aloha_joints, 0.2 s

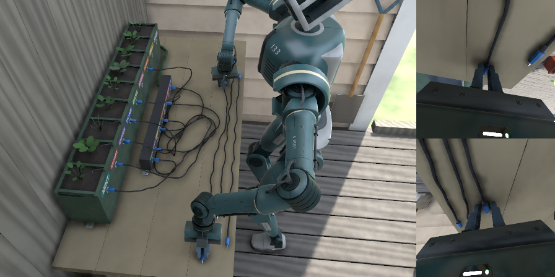R joints 82 49 -125 126 -126 79 -16, 306 -259 835, 6 -30 -95, 97 25 -1, 23. L joints 85 91 -123 102 -119 60 -64, 298 567 835, 0 31 -95, -100 -2 0, 11. Torso joints 448. Base. Camera 214 1028 1961, 8 -64 -76, -99 -12 -1
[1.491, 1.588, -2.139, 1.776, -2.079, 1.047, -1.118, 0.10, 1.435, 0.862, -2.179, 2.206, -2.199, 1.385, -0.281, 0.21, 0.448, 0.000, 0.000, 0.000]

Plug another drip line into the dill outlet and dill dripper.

[1.491, 1.587, -2.139, 1.774, -2.079, 1.044, -1.119, 0.00, 1.436, 0.861, -2.180, 2.206, -2.198, 1.385, -0.281, 0.00, 0.448, 0.000, 0.000, 0.000]
